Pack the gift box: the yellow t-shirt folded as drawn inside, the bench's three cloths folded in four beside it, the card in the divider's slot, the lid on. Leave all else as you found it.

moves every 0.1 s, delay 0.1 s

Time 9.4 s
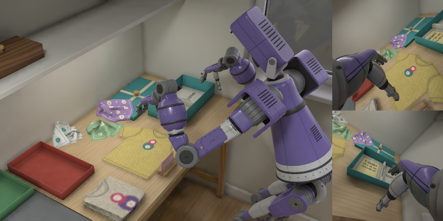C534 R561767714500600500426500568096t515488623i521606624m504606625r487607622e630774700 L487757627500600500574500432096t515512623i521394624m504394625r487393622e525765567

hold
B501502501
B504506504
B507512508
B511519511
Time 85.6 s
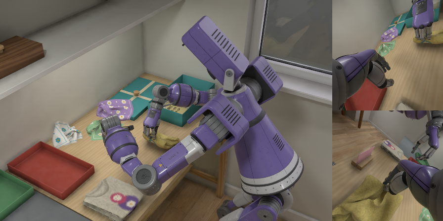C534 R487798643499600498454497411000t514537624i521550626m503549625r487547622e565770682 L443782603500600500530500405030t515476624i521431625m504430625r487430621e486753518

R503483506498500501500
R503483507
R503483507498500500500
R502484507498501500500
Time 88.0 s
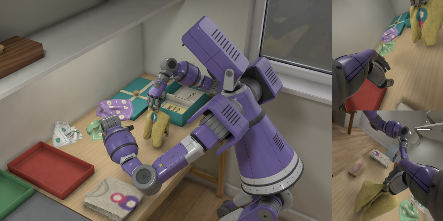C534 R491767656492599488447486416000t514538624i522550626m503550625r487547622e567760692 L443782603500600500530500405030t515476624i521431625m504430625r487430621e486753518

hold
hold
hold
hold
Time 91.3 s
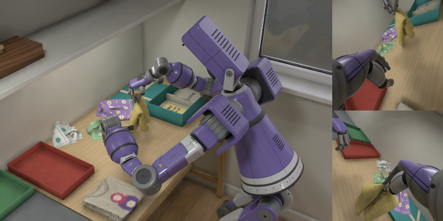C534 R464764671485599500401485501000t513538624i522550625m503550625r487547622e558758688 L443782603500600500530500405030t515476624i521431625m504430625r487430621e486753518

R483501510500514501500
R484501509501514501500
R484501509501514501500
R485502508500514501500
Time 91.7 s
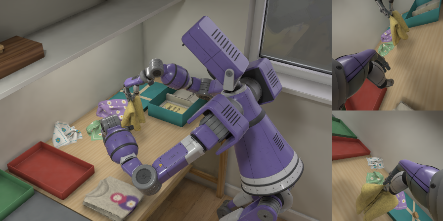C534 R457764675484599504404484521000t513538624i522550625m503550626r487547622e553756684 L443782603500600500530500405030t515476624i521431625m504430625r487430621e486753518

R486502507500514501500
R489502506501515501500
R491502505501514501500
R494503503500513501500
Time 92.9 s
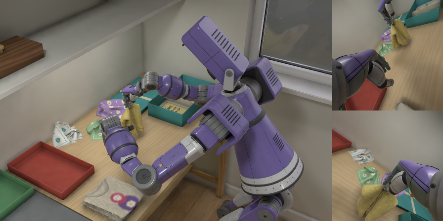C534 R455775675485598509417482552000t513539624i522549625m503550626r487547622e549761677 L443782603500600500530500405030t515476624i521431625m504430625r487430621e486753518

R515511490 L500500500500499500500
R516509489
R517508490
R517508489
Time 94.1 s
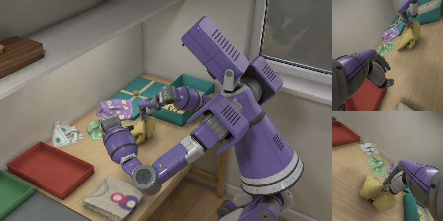C534 R475786662485598509417482552000t513539624i522549625m503550626r487547622e564774677 L443782603500600500531500405030t515476624i521431625m504430625r487430621e486754518

R514505491
R511504493
R507503495
R504502498
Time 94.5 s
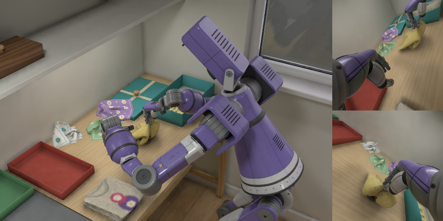C534 R481788659485598509417482552000t513539624i522549625m503550626r487547622e568776677 L443782603500600500531500405030t515476624i521431625m504430625r487430621e486754518

hold
hold
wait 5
R502502498
R505504496
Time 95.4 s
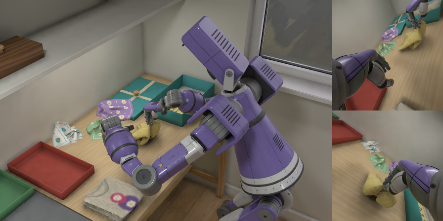C534 R482788659485598509417483552000t513539624i522549625m503550626r487547622e569777677 L443782603500600500531500405030t515476624i521431625m504430625r487430621e486754518

R509507494500501499500
R511508493
R512510492500500499500
R513511492
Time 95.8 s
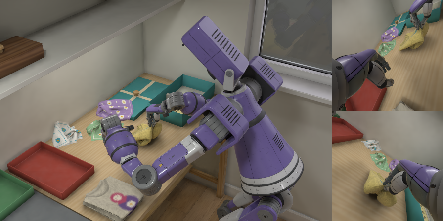C534 R485791657486599509417483553000t513539624i522549625m503550626r487547622e571779676 L443782603500600500531500405030t515476624i521431625m504430625r487430621e486754518

R513511493499500499500
R512511493499500499500
R512512492499500498500e509503500
R512512492
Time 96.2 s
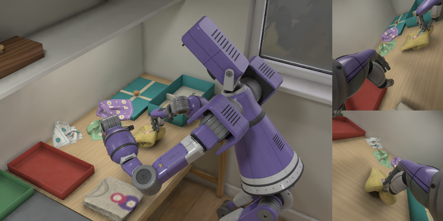C534 R490795654487599508417485553000t513539624i522549625m503550626r487547622e576781675 L443782603500600500531500405030t515476624i521431625m504430625r487430621e486754518

R511512493499500499500
R511513493499500498500 L500500500
R511512493499500498500
R511512493
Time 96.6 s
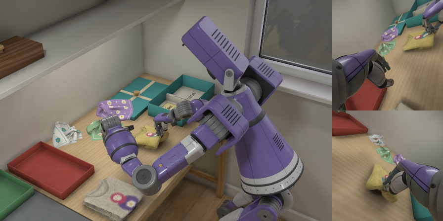C534 R495801650489599507416487553000t513539624i522549625m503550626r487547622e580783674 L443782603500600500531500405030t515476624i521431625m504430625r487430621e486753518

R511513493499500499500
R510513493499500498500
R510513493
R508512495499500499500
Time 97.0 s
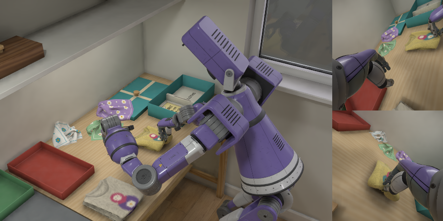C534 R500806647491599506416489553000t513539624i522549625m503550626r487547622e584785673 L443782603500600500531500405030t515476624i521431625m504430625r487430621e486753518

R506509496
R505507497
R503504498500500499500
hold
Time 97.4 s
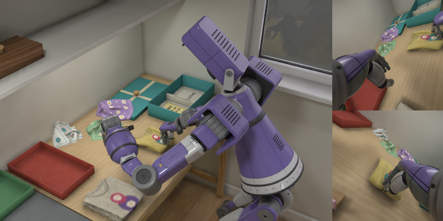C534 R502810645492600505416491553000t513539624i522549625m503550626r487547622e587786672 L443782603500600500531500405030t515476624i521431625m504430625r487430621e486753518

hold
R500501500t506531485
R500501500499500499500t505521491i498489495m502497497r499506501
R500502500t503500498i499507500m501511500r500513501
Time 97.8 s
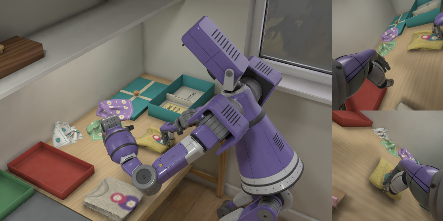C534 R503810645493600505416491553000t513539624i522549625m503550626r487547622e587786671 L443782603500600500531500405030t515476624i521431625m504430625r487430621e486753518

R500502500t502485501i500518501m501519500r499522500
R501502500499500499500t503481501i500521500r500516500
Rt501483501i500518499m500513500r501508499
R500501500t500493500i500507499m500505500r501506499
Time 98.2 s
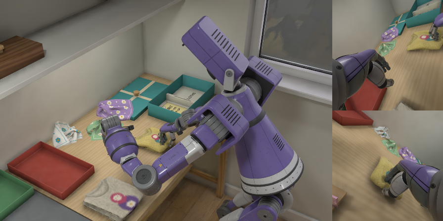C534 R503811645494600503416493553029t515525624i521568626m504568625r487568622e587786671 L443782603500600500531500405030t515476624i521431625m504430625r487430621e486753518

R500502500500500499500t500499500
hold
hold
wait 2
R500496500499499499500 L503500503
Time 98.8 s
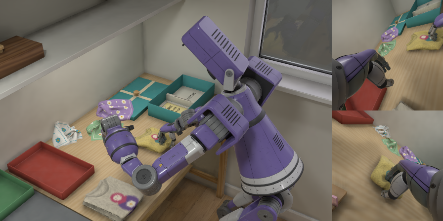C534 R503812645495600503415494553035t515521624i521572625m504572625r488572621e587786671 L443782603500600500531500405030t515476624i521431625m504430625r487430621e486753518

R500491500499498499500e495496506 L507501505500498500500
R500486501499497498500 L512501508500497500500e500500499
R500483503499496498500 L516502509500496500500
R500482504499495498500 L518502510500495500500
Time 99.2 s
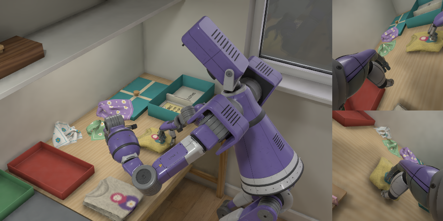C534 R503808645497600502414497550035t515521624i521572625m504572625r488573621e585785673 L447782605500600500534500406030t515476624i521431625m504430625r487430621e486754518

R500484504499494498500 L520503511500495500500
R500485505499491498500 L521503512500496500500
R501486505499488499500 L522504512500496499500
R501487507500486500500 L522504511500496499500
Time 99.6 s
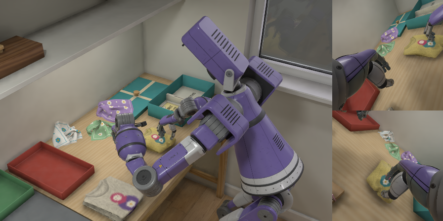C534 R503801647500600500409500541035t515521624i521572625m504572625r488573621e583782677 L455783610500600500540500408030t515476624i521431625m504430625r487430621e486756519

R501487509500484500500 L523504512500496500500
R502488511500484500500 L523504511500496500500
R502489512500484500500 L525505511500496500500
R502490513500485500500 L526505511500496500500
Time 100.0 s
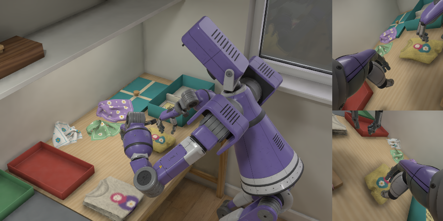C534 R504796651499600500402499519035t515521624i521572625m504572625r488573621e586777684 L465785615500600500545500411030t515476624i521431625m504430625r487430621e487759522

R502490515499485500500 L526505512500497500500
R502491517499484500500 L527505512500497500500
R502492518500485500500 L527505511500496500500
R502493517500486500500 L525505510500496500500
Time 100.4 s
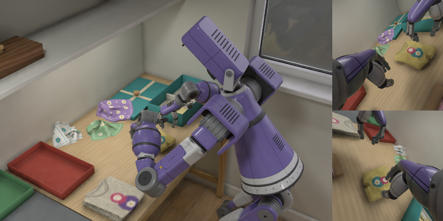C534 R505792657500600500400500497035t515521624i521572625m504572625r488573621e590771691 L476787619500600500550500413030t515476624i521431625m504430625r487430621e489764527

R502494516500487500500 L524505509500497500500
R501497513499490500500 L519504507500498500500
R501498510499493500500 L514503505
L507502503500499500500
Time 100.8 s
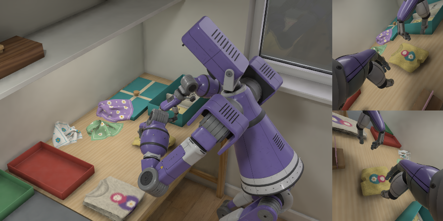C534 R505790663500600500402500480035t515521624i521572625m504572625r488573621e594765696 L485789623500600501554501416030t515476624i521431625m504430625r487430621e491769532

hold
hold
hold
hold
R507511494500504502500 L509510510501502501500t500503500i500497500m500497500r500497500
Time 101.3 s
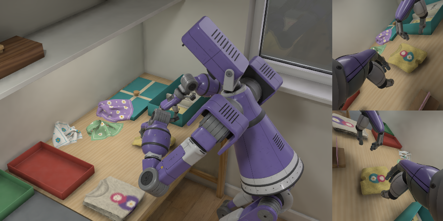C534 R506789664500600499402499478035t515521624i521572625m504572625r488573621e595764697 L486789623500600501554501416030t515476624i521431625m504430625r487430621e491770533

R514522488500509503500 L518521519503503502500
R516526486500512504500e525512489 L521526521504504502500m500498500
R514524487500512505500e524512488 L519525519504504502500
R510522490500511505500 L515522514504504502500
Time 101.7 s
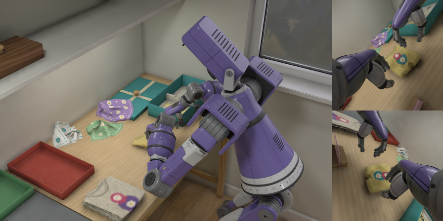C534 R510798660495600500401495491035t515521624i521572625m504572625r488573621e602768694 L492797631497600505550505414036t515478624i521428625m504428625r487427621e495775536

R508522492500511504500 L511522511504504502500
R505520494500508503500 L507520508
R502519495 L503519505502501501500
R500519497 L502518503
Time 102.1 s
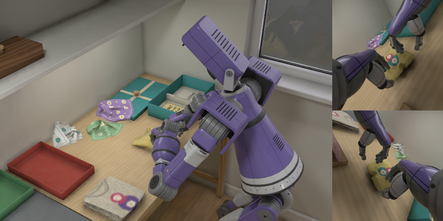C534 R513806657490599501401490504035t515521624i521572625m504572625r488573621e609773688 L496806635495599509546510412036t515478624i521428625m504428625r487427621e500779537

R500518498 L501518502
R500514498 L501514501
R500512499 L501512500
R500510500 L500510500
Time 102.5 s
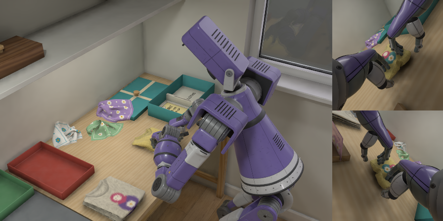C534 R513813656490599500401490504035t515521624i521572625m504572625r488573621e611776686 L497813636495599510546511412036t515478624i521428625m504428625r487427621e503781536

R500508500 L500508500
R500507500 L500507500
R500506500 L500506500
hold
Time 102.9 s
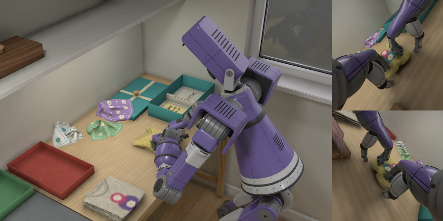C534 R513815656489599501401489504035t515521624i521572625m504571625r488573621e611776685 L497815636495599510546511412036t515478624i521428625m504428625r487427621e504782535

R501504500
Ri500500501
Rm500501501
Rt500503500i500498500m500498500r500498500 Lt500498500i500502500m500502500r500502500
Rt500505500i500494500m500496500r500496500 Lt500495500i500504500m500504500r500505500
Rt500505500m500496500 Li500504500
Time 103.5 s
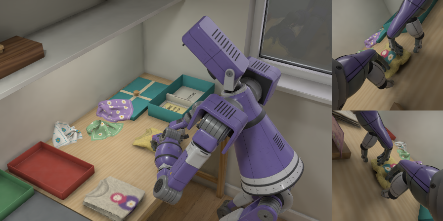C534 R513816656488599501401488504034t515522624i521572626m504571625r488572621e612777684 L497816636495599511546512412035t515478624i521429625m504428625r487428621e504782535

Rt500504500i500494500m500496501r500496500 Lt500496500i500504500m500504500r500504500
Rt500504500i500493499m500496500r500496500 Lt500497500i500504500m500504500r500504500
Rt500504500i500493499m500495500r500496500 Lt500497500i500504500r500504500
Rt500504500i500493499m500495500r500496500 Lt500497500i500504500m500504500r500504500
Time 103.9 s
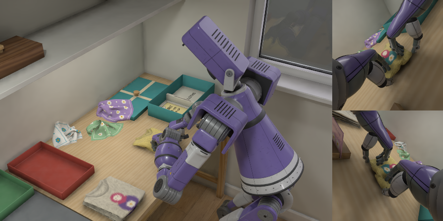C534 R513816656488599501401488504023t515528624i521567626m504566625r488566621e611777684 L497816636495599511546512412025t515472624i521433625m504432625r487434621e504782535

Rt500504500i500494500m500496500r500496500 Lt500497500i500505500m500504501r500504500
Rt500504500i500494500m500495500r500496500 Lt499497500i500505500r500504500
Rt499504500i500494500r500496500 Lt499497500i500505500m500504500r500505500
Rt499504500i500499499m500495500r500496500 Lt500497500i500506500m500505500r500505500
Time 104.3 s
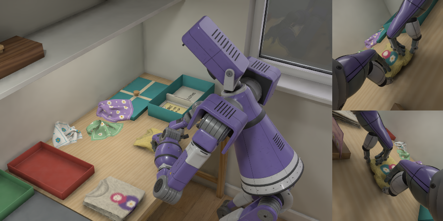C534 R513815656488599501401488504014t516533624i521562626m504561625r488561621e611777684 L497815636494599511546512412018t515469624i521438626m504435625r487439621e504782535

Rt500504500m500495500r500496500 Lt500496500i500506500m500505500r500505500
Rt500505500m500495500r500496500 Lt500496500i500507499m500505500r500505500
Rt500505500m500499500r500496500 Lt500496500i500507499m500505500r500505500
Rt500505500r500496500 Lt500496500i500506500m500505500r501505500
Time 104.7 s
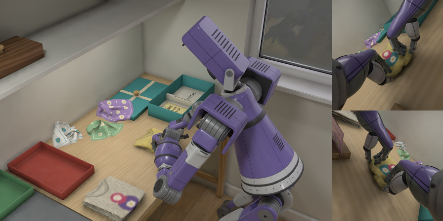C534 R513815656488599501401488504008t515537625i521562625m504558626r488556621e611777684 L497815636494599511546512412009t515465624i521444626m504439625r487445621e504782535

Rt500506500r500496500 Lt500495500i500505500m501500500r501505500
Rt500507499r500496500 Lt500495500i500506499m500499500r500505500
Rt500507499i500501500r500496500 Lt500495500i499506498r500504500
Ri500499500r500503500 Lt500494500
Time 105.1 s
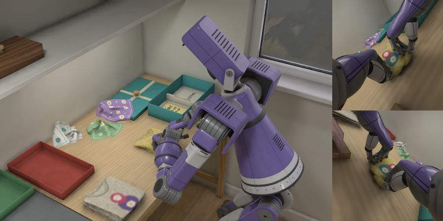C534 R513815656488599501401488504004t515542625i521563625m504559625r488551621e611777684 L497815636494599511546512412002t515462625i522449626m504440625r487451622e504782535

Rt501513494i500493498m500496498 Lt500493499
Rt503524489i499486496m501492497 Lt500493499
Rt504529483i499482493m501490496 Lt501491497i500503499m500502500r500497500
Lt503480491i499510496m500506498
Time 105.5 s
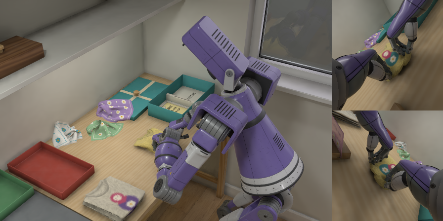C534 R513816656489599501401489504000t515547623i521562625m504559625r488555621e611777684 L497815636495599511546512412000t514459626i521450625m504439625r488453622e504782535

Lt505469484i498517492m501509496r500498500
Rt503525486 Lt505468483i498519491m501509497
hold
Lt507478487m500505498
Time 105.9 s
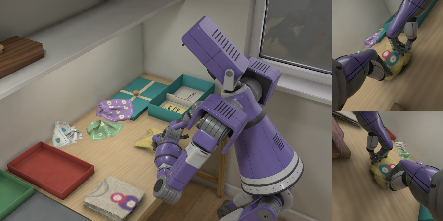C534 R513816656489599501401488504000t515551622i521563625m504556624r488555621e611777684 L497816636495599510546512412000t511448621i520453624m504444623r488451622e504782535

Lt507478488
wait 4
R501503500 L499501500
R501501501 L499499500
R500499501 L499497500
R499496501 L499495500e494496501
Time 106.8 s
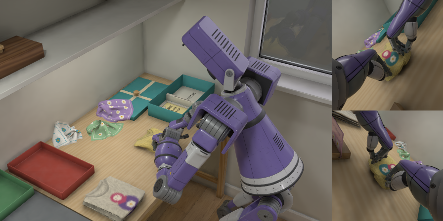C534 R513815656489599501401489504000t515552621i521563625m504556624r488555621e611776685 L497815636495599510546511412000t511448621i520453624m504443624r488451622e504782535

R498493502 L499492500e493496502
R498491502 L498491500e495497502
R498490503 L498490500499500500500
R497490503 L498490501
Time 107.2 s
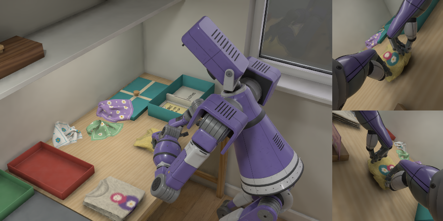C534 R512813656490599501401490504000t515552621i521563625m504555624r488555621e610776686 L496813636495599510546511412000t511448621i520453624m504443624r488451622e502781536

R496490503500500499500 L498489501499500499500
R496489503 L497489501499500499500
R495488504500500499500 L496489502499500499500
R495488505500500498500 L496489502i499515492r500499500
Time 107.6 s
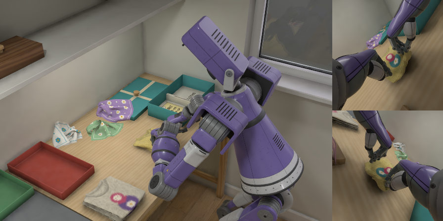C534 R511808658491600501401490504000t515552621i521563625m504555624r488555621e608775687 L495808636496600508546509412000t511448621i520453624m504442624r488451622e500779537

R495488505 L496488502499500500500
R495490504499500499500 L496489501
R496492503 L497491502499500499500t506485493i499510495m501504498r500499500
R497494502 L498494501t504493497i500505498m500501500
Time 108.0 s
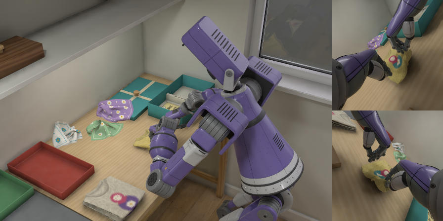C534 R509803660492600500400492504000t515552621i521563625m504555624r488555621e604774689 L493803637496600507546508412000t511448621i520453624m504442624r488450622e498778540

R498496501 Lt503502500i502501500m500499501
Lt503505501i503499501m500498501
R500500500
Rt504521488
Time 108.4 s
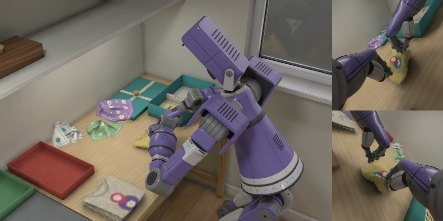C534 R508802660492600500400492504000t515552621i521563625m504553623r488555621e603773690 L493802637497600507546507412000t511451621i522452625m503440625r488449622e497778541

Li500499500
Lm500501500
R501502500 Lt502504501i501496501m501500500r500498500
R502505499 L500501500499499500500t502512502i502489503m500496500r499491501
R503507498 L500502500499498500500t502520502i503481504m500492500r500488500
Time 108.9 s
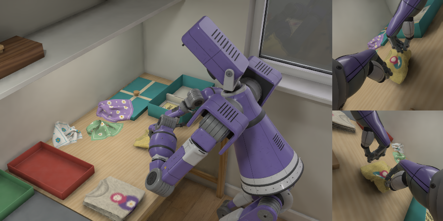C534 R508802660492600500400492504000t515552621i521563625m504553623r488555621e603773689 L493802637497600506547507412000t511454622i522454624m504440625r488448622e497778541

R503508497 L501502500499498500500t502522501i502478502m500491500r500485500
R503507498 L501502500499498500500t501514500i501484501r500489500
R503508498 L501502500500498499500t501506500i499491499m500498500r500493500
R503508498 L501503500500498499500i498496499
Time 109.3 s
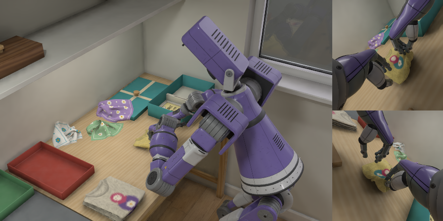C534 R509805659492600500400492504000t515552621i521563625m504553623r488555621e605774689 L493803637497600505549506413027t513475623i524434627m504431625r487433622e497778542

R503508497 L501503499499498500500
R503507497 L501502499499498500500t501500501
R503508497 L501502500499498500500i499500499
R503508498 L501502500499498499500
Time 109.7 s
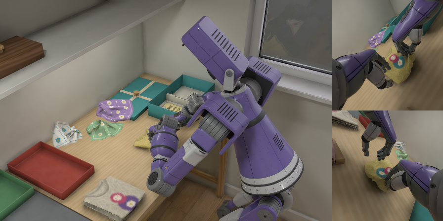C534 R511809658492600500400492504000t515552621i521563625m504553623r488555621e607775687 L494804637497600504552505415031t514477624i522431626m504431625r487430622e498779542

R503508498 L501502500499498499500t501499500i499500499
R502506498 Lt501499500
L500501500500499500500
hold
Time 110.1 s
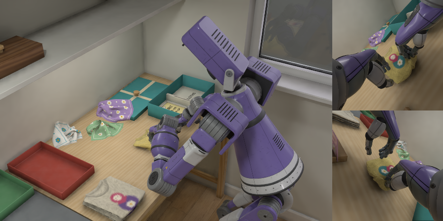C534 R512811657492600500400492504000t515552621i521563625m504553623r488555621e608776686 L494804637498600503554503416030t515476624i521431625m504431625r487430622e499779543

hold
hold
L504506503500499500500
L507513507500497500500
L507516507499496500500
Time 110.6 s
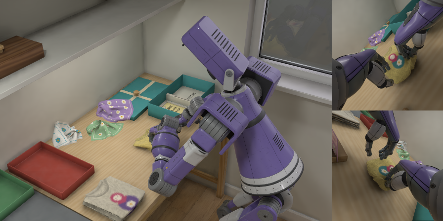C534 R512812657492600500400492504000t515552621i521563625m504553623r488555621e608776686 L495806637498600503555503417030t515476624i521431625m504431625r487430622e500780543

L505514505499497500500
L503513503
L501513501
L500511500
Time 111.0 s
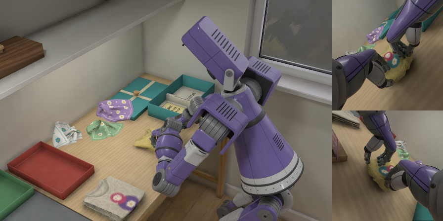C534 R512812657492600500400492504000t515552621i521563625m504553623r488555621e608776686 L497812639498600502558503419030t515476624i521431625m504431625r487430622e503783546

L500509499
L500507499
L499506500
L500505500
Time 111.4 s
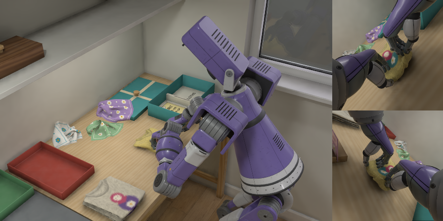C534 R512811657492600500400492504000t515552621i521563625m504553623r488555621e608776686 L497815639498600502558503419030t515476624i521431625m504431625r487430622e504784545

L500504499
hold
hold
Lt500496500i500503500m500504500r500505500
hold
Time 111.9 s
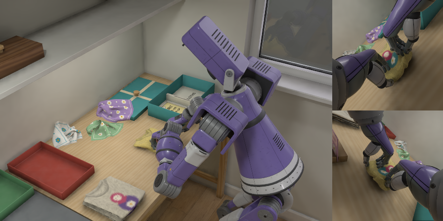C534 R512812657492600500400492504000t515552621i521563625m504553623r488555621e608776686 L497815640498600503558504419029t515476624i521431625m504431625r487430622e504784544

Lt500496500i500504500m500504500r500505500
R500500500 Lt500496500i500504500m500504500r500505500
Lt500496500m500504500r500505500
Li500504500m500504500r500505500
